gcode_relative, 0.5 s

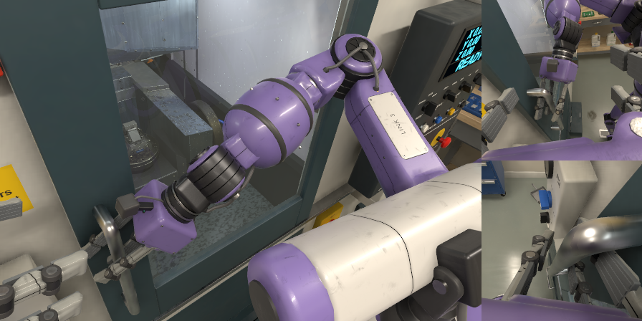R 399 216 177, 26 70 -67, 94 -34 1, 32. L 324 270 375, 15 -92 -35, -98 -18 4, 128. Camera 44 257 692, 56 -50 -66, -62 -78 7

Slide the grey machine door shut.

T1 G91 G1 X-8.6 Y-25.3 Z0.3 A0.0 B0.0 C0.0 S34.9
